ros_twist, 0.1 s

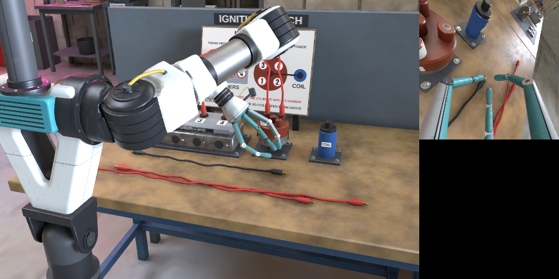R 561 -346 82, -1 -72 -70, -95 -20 23, 30, tips 0 -22 200, 18 10 199, -19 11 199. Base. Camera -615 -610 699, 84 34 -43, 36 -93 -4

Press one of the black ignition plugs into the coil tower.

twist: {linear: {x: -0.013, y: -0.053, z: -0.059}, angular: {x: -0.27, y: 0.28, z: 0.32}}
gripper: {position: 0.031}
thumb: {thumb_x: 0.000, thumb_y: 0.000, thumb_z: 0.000}
index: {index_x: 0.000, index_y: 0.000, index_z: 0.000}
middle: {middle_x: 0.000, middle_y: 0.000, middle_z: 0.000}
cmd_vel: {linear: {x: 0.000, y: 0.000}, angular: {z: 0.00}}
